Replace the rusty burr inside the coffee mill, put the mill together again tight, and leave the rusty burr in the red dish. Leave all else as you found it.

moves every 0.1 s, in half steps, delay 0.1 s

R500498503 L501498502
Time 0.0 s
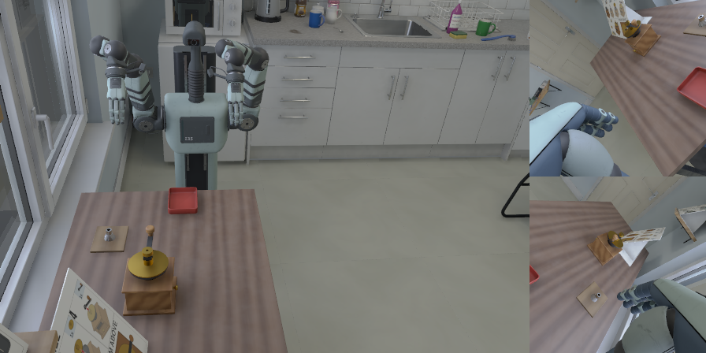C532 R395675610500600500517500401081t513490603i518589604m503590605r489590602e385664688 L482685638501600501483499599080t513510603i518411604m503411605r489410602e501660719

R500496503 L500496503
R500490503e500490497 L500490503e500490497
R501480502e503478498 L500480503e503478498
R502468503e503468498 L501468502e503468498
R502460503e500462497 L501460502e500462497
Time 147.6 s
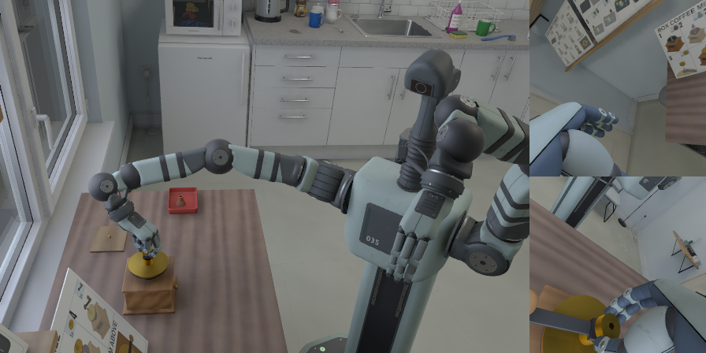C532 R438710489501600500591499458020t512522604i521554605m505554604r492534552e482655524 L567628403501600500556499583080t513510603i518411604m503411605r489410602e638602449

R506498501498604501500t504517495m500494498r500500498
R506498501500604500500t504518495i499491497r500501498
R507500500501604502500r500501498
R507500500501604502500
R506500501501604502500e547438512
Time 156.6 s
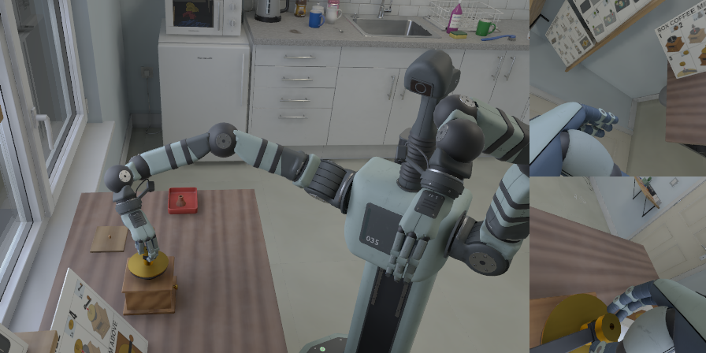C532 R438711488500600499571500430034t513516605i520562606m505562605r492534555e483652531 L567628403501600500556499583080t513510603i518411604m503411605r489410602e638602449

R506496498500408497500t500508500i500494500m500492500e495550416
R506498498500436497500t500510500i500495500m500490500
R506496498500472500500t500504500i500498500m500495500
Rt499501499i500497499m500498500
Rt500508498i499494499m500498499r500500499
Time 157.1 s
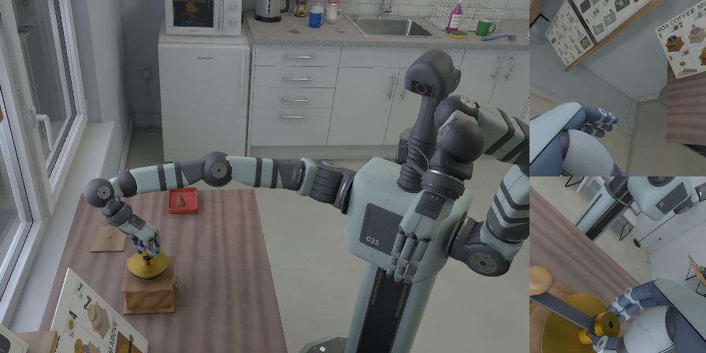C532 R438711488501600499599499487022t513521605i520557606m505554606r492534555e481663516 L567628402501600500556499583080t513510603i518411604m503411605r489410602e638602449

Rt500513497i499492498m500495498r500500497
Rt501514497
R506496501500510500500i499491498m500495498e501490504
R506496501500540500500r500500498e503464530
R504498502501572502500r500500498
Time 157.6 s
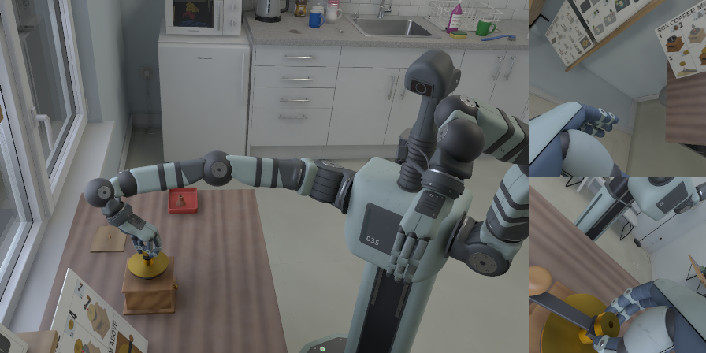C532 R438711488501600500599499484020t513522605i521556606m506553605r492534552e481661517 L567628402501600500556499583080t513510603i518411604m503411605r489410602e638602449

R504498505501592502500t502514496r500500498
R505498504500600503500r500500498
R505498504498602501500t505516495i498492497m499495498r500500498
R505498504500604500500t506518495i498491497m499494498r500501498
R505498504500604500500t507519494r500501498
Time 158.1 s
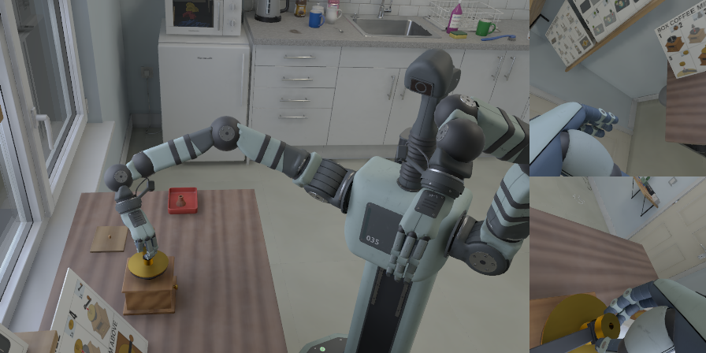C532 R438711488500600499556499417019t510522604i521554606m505553605r492534549e486644535 L567628403501600500556499583080t513510603i518411604m503411605r489410602e638602448

R507498502501604502500
R507500502501602502500r500501499e547440519
R508498504503602500500t508518494m500494497e548432477
R508498504503604500500e549426433
R508498501501604502500t508517495i498489497m500492497e551430391
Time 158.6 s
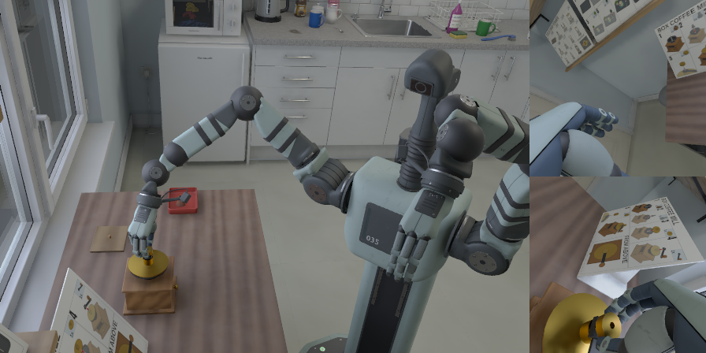C532 R438711489499600499465499406018t510524604i521556606m505554605r492536547e499626542 L567628403501600500556499583080t513510603i518411604m503411605r489410602e638602448

R510496500501602502500e550448377
R509496498501602502500i498487496e544468386
R509498498501602502500
R508496497501602502500
R506496495501604502500t503516495i497486496m500493497
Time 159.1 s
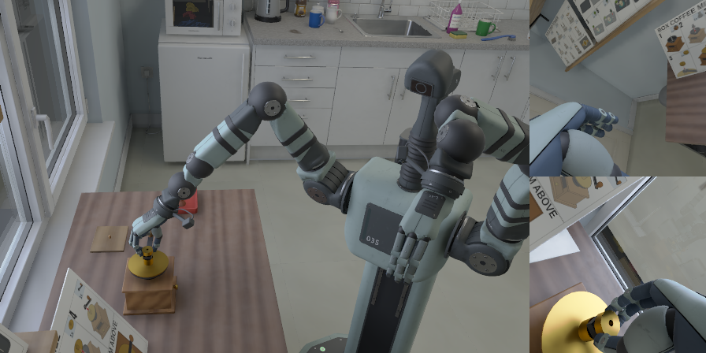C532 R439711490499600500403499475018t514524604i521557606m505553605r492536547e511614515 L567628402501600500556499583080t513510603i518411604m503411605r489410602e638602449

R505496494501604502500
R505496494501600502500
R505496494501590502500t502511497i499491498m500497499
R504496495500558500500t501503500i500498500m500499500
R504496495500524500500t501500500i500501500m500501500
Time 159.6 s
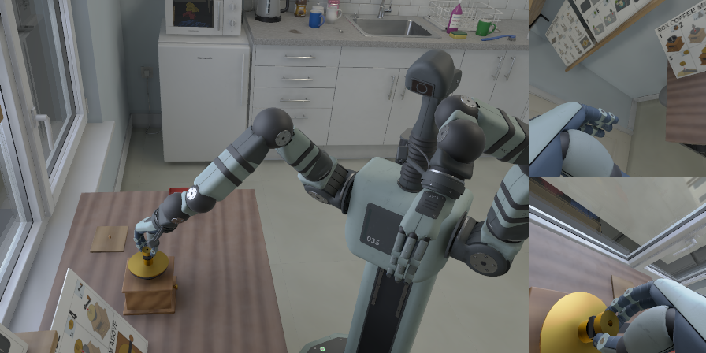C532 R439711489499600501421499562018t514523605i520556606m505552605r492536547e513621494 L568628402501600500556499583080t513510603i518411604m503411605r489410602e638602449

R505496496500502500500t501500500i500501500
R503496498500480500500t501500500i500501500m500501500
R503498498500446500500t501499500i500501500
R503500498500418500500t501496499i500504499m500503499
R503500498499404498500t499494499i499506499m500508499r500499503
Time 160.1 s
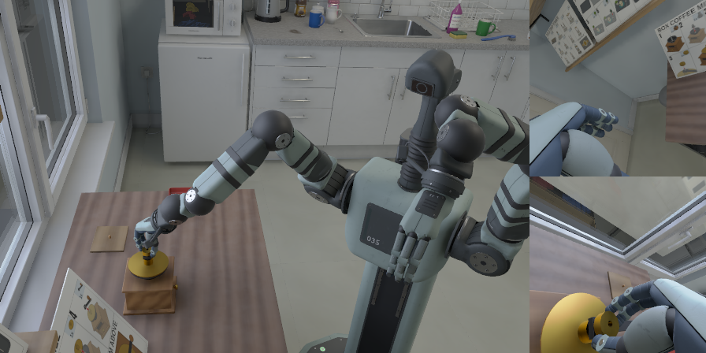C532 R439711489499600501417499555023t514522605i521559606m505554605r492536547e514620495 L568628402501600500556499583080t513510603i518411604m503411605r489410602e638602449

R502500499499398498500t499496500m501509500r500499504
R502500499499396498500t498498500i499501499m501508500r500499504
R500500500500396500500i500499500m501502500r500499505
R501500502500398500500i500498500m500499500r500499504
R501500502499398498500
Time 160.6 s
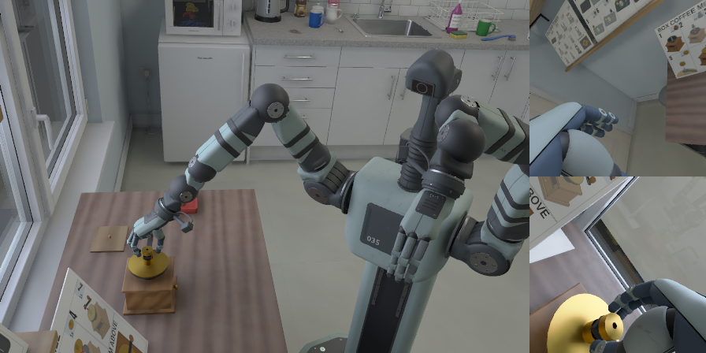C532 R439711488499600500406499466035t513517604i520564605m505565605r492534552e510614517 L568628402501600500556499583080t513510603i518411604m503411605r489410602e637602449

R502498499499396498500e454538542
R502498499500394500500r500500501
R503500500500394500500
R503500500499396498500
R503498500499398498500
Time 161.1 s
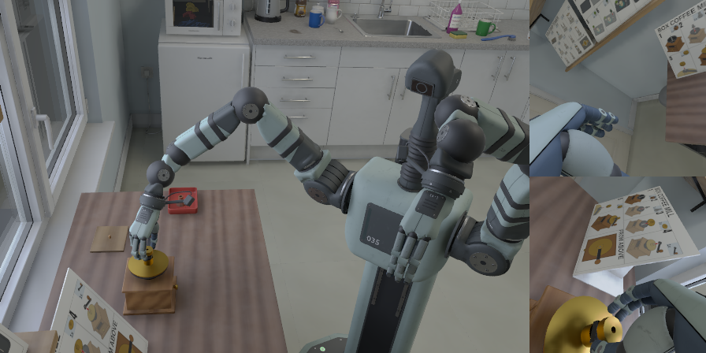C532 R439711488499600499474499403033t513517604i520562605m505563605r492534555e498625530 L568628402501600500556499583080t513510603i518411604m503411605r489410602e637602449

R503498500499398498500
R503500500500404500500
R501500502501410502500e459592496
R502496503500408500500
R506492501500404497500i500499500
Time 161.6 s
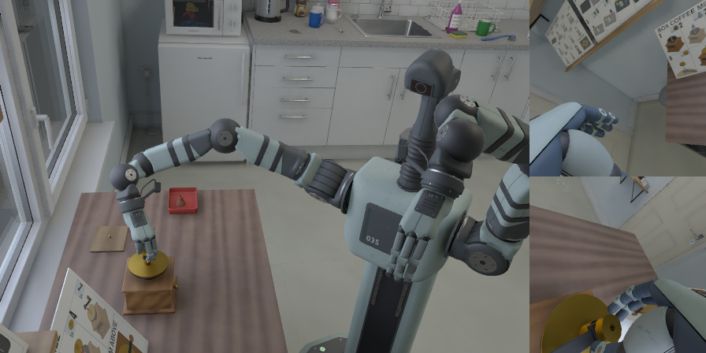C532 R438711488499600499561500421034t513516604i520562605m505563605r492534555e484649532 L567628403501600500556499583080t513510603i518411604m503411605r489410602e638602449

R504496502500406497500t500504500i500496500m500496500e488558424
R506496498499412498500t500507500i500492500m500493500
R506496495499440498500t500510500i500490500m500490500
R508496497t500504500i500495500m500496500
Rt500498500i500501500m500495500
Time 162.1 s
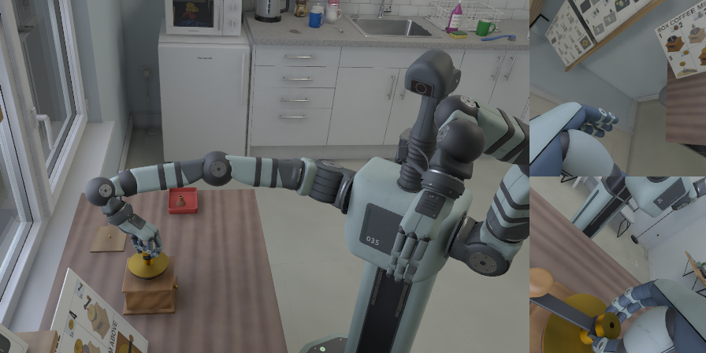C532 R438711488502600499599498486023t513521605i520557606m505556605r492534555e481664517 L568628402501600500556499583080t513510603i518411604m503411605r489410602e638602449

R506498501501500502500t500506499i499496499m500499500
R506498501501502502500t501513496i499493498m500496498r500500498e502492499
R503498500501528502500t501515496i499492498e503470520
R503498500501562502500m500496498r500500497
R502496503500586503500t502513497i499492498
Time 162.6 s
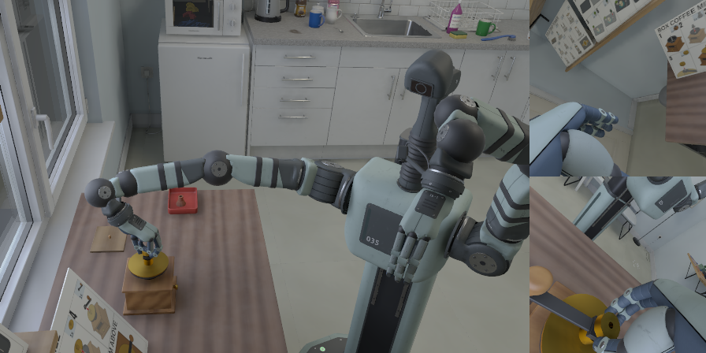C532 R439711488501600500598499480020t512522604i520555606m505554605r492534554e481661518 L567628402501600500556499583080t513510603i518411604m503411605r489410602e638602449

R505498504498598501500r500500498
R505498504500602500500t503514497m500495499r500500498
R505498504500602500500t504516496i498492498m499494498r500500498
R507498502501604502500t505518495i498491498r500500498
R507498502501604502500t505519494i498491497m500494497r500500498
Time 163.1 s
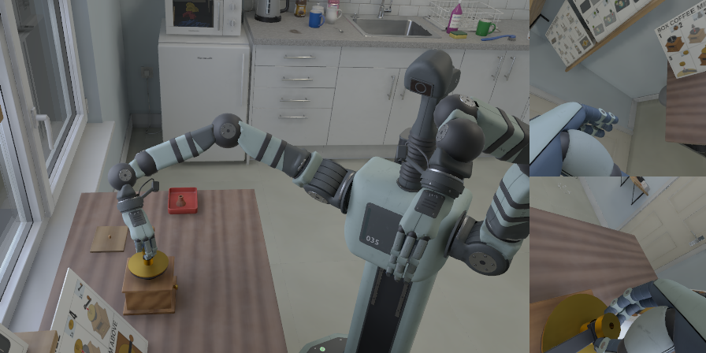C532 R438711488500600499547499412020t511521604i521554605m505553605r492534551e487642536 L567628403501600500556499583080t513510603i518411604m503411605r489410602e638602449

R507500502501602502500m500494498r500501498
R508500504501602502500t506519495r500501498e549432488
R508498504503604500500e551426439
R508498504503604500500e551430399
R508498501501604502500t506517495i498488497m500492497r500501499e549446393
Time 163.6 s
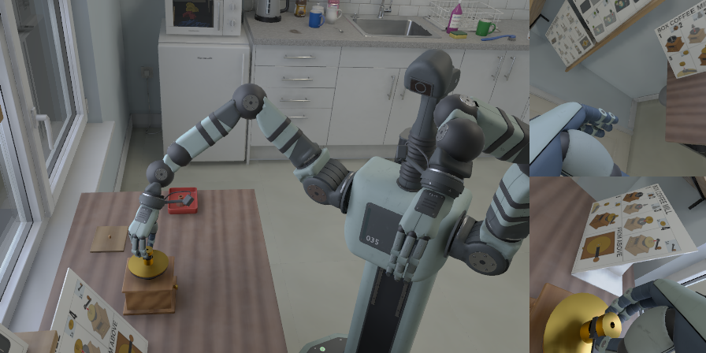C532 R438711489499600499454499411019t511523604i520556606m505554605r492535548e501623537 L567628403501600500556499583080t513510603i518411604m503411605r489410602e638602449

R510498500501604502500
R509498498500602500500
R509498498500602500500
R508496497501602502500t502516495
R506496495503604500500
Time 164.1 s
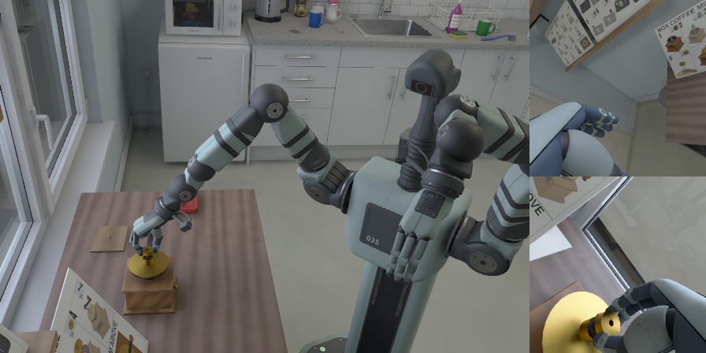C532 R439711490499600499401499487019t515524604i520557606m505554605r492536547e512614512 L567628403501600500556499583080t513510603i518411604m503411605r489410602e638602449

R506496495503602500500
R506496495501598502500t500513496i499488497m500494498
R505496496501572502500t500506499i500495499m500497499
R505496496501538502500t501500500i500501500m500501500
R505496496500510500500t501500500
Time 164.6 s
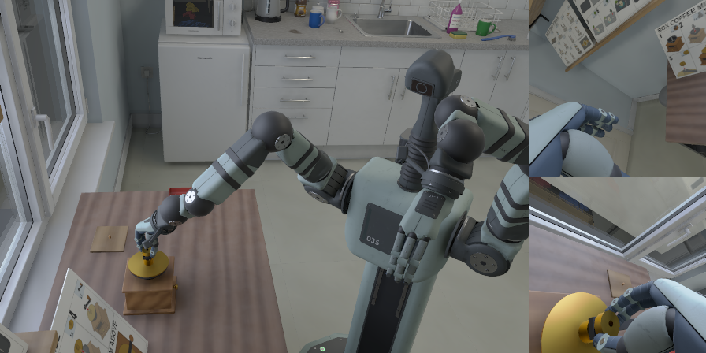C532 R439711489499600501425499566020t514523605i521556606m505554605r492536547e513622492 L567628402501600500556499583080t513510603i518411604m503411605r489410602e638602449

R503496498500490500500t501500500i499501500m500501500
R503498500502458499500t501500500i499501500
R503498500502428499500t501498500i499502500m500501500
R503500500499408498500t500494499i500506499m500506499r500499502
R503500500499400498500t499495500m500507499r500499504
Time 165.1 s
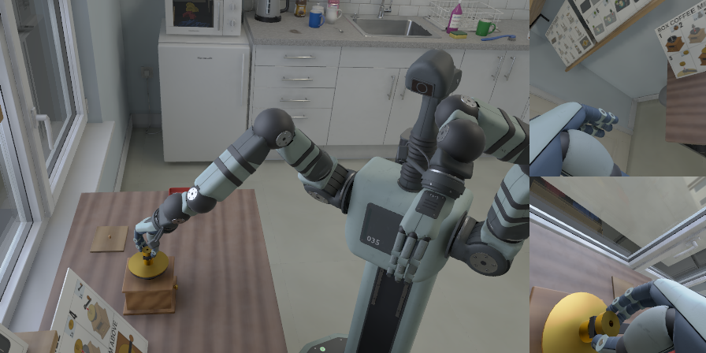C532 R439711489499600502412499547024t515521605i520560606m505557606r492536547e514619496 L568628402501600500556499583080t513510603i518411604m503411605r489410602e638602449

R502500499499396498500i500502499m500506499r500499504
R502500499499396498500t499499500i500499500m500502500r500499505
R503500500499396498500t499500500r500499504
R501500502499396498500m500499501r500499504
R501500502499396498500r500500502
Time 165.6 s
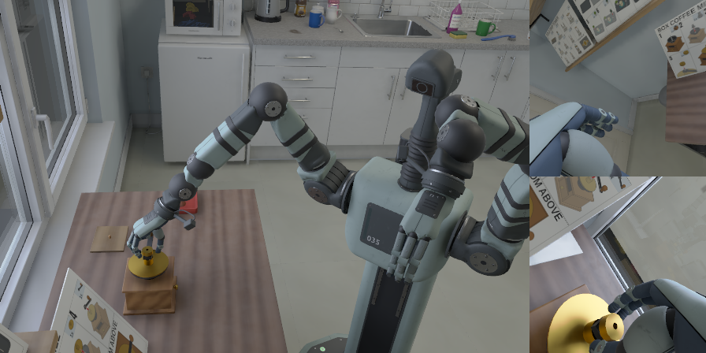C532 R440711488500600500410500456034t514517605i520563606m505563605r492534553e510615519 L568628403501600500556499583080t513510603i518411604m503411605r489410602e638602448

R501498502500396500500
R502498499500396500500
R502500499499396498500
R503500498499396498500
R503498500499398498500
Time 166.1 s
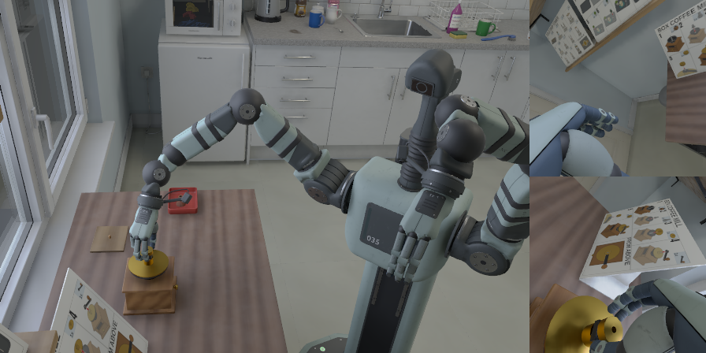C532 R439711488500600499485499401033t513517605i520563606m505563606r492534555e496627532 L568628402501600500556499583080t513510603i518411604m503411605r489410602e638602448

R503498500499400498500
R503500500500404500500
R501498504500406500500t499501500e466588478
R502496503500402500500i500499500m500499500
R507492500500402497500i500495500m500495500
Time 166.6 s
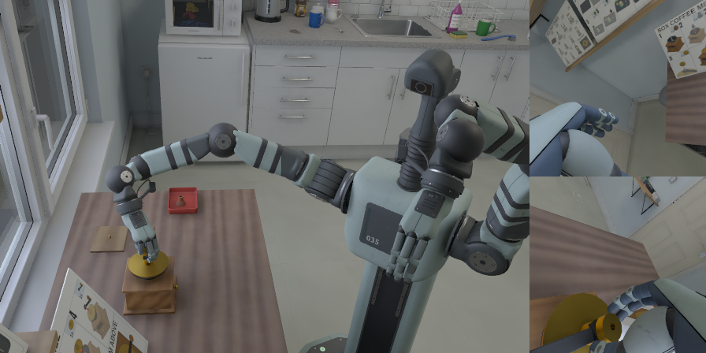C532 R438712488499600500570500429034t513516605i520563606m505563606r492534555e483652531 L567628403501600500556499583080t513510603i518411604m503411605r489410602e638602448

R506496498500406497500i500492500m500492500e493552415
R506496498499434498500i500494500m500494500
R508496497500470500500i500494500m500494500
Rt500503499i500497499m500499499
R504498502500498500500t501508499i500496499m500497499r500500499
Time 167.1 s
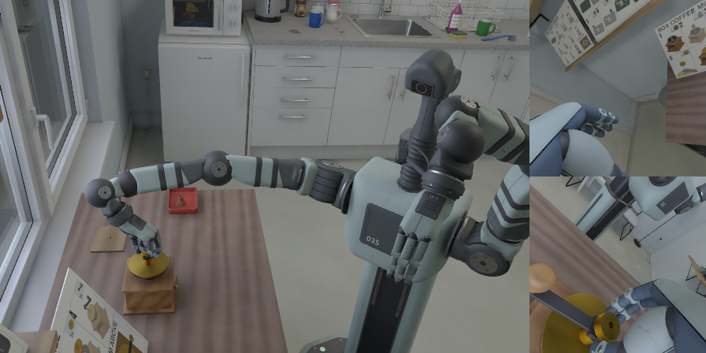C532 R439711488501600499599499487026t512517605i520556606m505555606r492534555e481662517 L568628402501600500556499583080t513510603i518411604m503411605r489410602e638602448

Rt501513497i499494497m500495497r500500498
Ri499493498r500500497
Rt501510498
R504496499501522502500t501510498i499492498m500494498r500500498e502476513
R503496500501556502500r500500498
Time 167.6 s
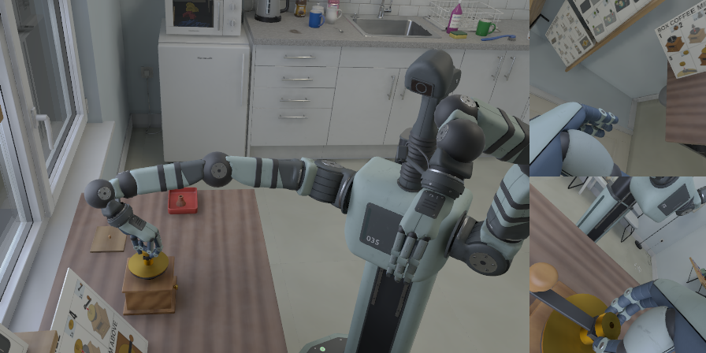C532 R439711488501600499599498488021t513521604i520555605m505554605r492534552e481663516 L567628403501600500556499583080t513510603i518411604m503411605r489410602e638602449

R504496502501584502500r500500498
R504498502498598501500t501512497r500500498
R504498502498602501500r500500498
R504498502500602500500t502511497r500501498
R504498502501602502500t503513497
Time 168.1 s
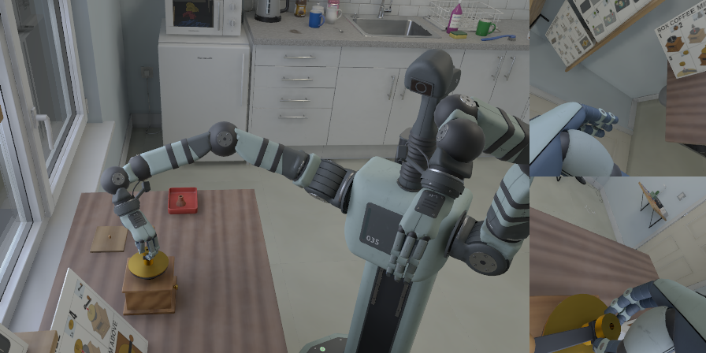C532 R439711488500600499565499424021t512520604i521554605m505553605r492534549e485647533 L567628403501600500556499583080t513510603i518411604m503411605r489410602e638602448

R504498502501602502500t503515496i498493498m500493498r500501499e547438555
R504500502501604502500t504517496i498492498r500501499
R504500502501604502500m500493497e545436503
R505498504501602502500e547424452
R505498504501602502500m499491497r500501499e550426410
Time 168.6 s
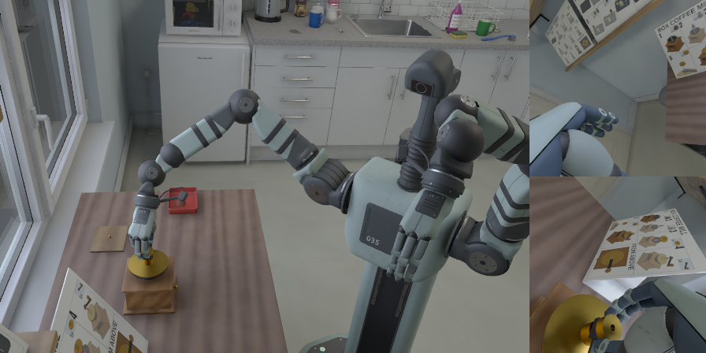C532 R438711489500600499475499403020t511521604i520554605m505554605r492536548e497629544 L568627403501600500556499583080t513510603i518411604m503411605r489410602e638602449

R506498501503604500500e550438380
R506498501503604500500e547456379
R506498501501602502500
R507498500501602502500
R507498500501602502500t502514496i498489497m500491496
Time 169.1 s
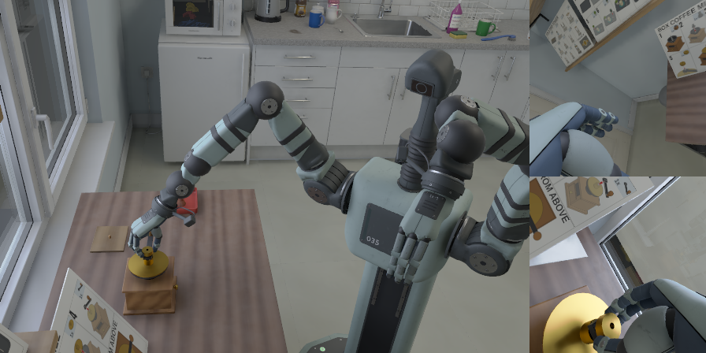C532 R438711489499600500406499465020t513522604i520555606m504554606r492537547e510615518 L568628402501600500556499583080t513510603i518411604m503411605r489410602e638602448

R506498498503602500500
R506496498503602500500
R506496498503602500500t500514496
R506496498501578502500t500507499i499495499m500496499
R506496498501542502500t500501500i500501500m500501500
